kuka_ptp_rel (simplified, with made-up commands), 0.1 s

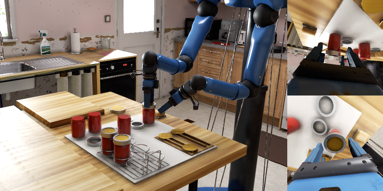R joints -22 33 78 0 -111 -116, 579 -15 124, -1 0 -100, -67 -74 1, 83. L joints -4 2 107 36 -78 -49, 531 55 107, 41 -60 -68, 83 56 0, 77. Torso joints 835. Base. Camera 1396 1382 669, -47 -83 -30, -87 49 1

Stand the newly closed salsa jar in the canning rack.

R: PTP_REL {A1 0.00, A2 0.10, A3 -0.23, A4 0.00, A5 0.13, A6 0.00}
R: GRIP(60.5)
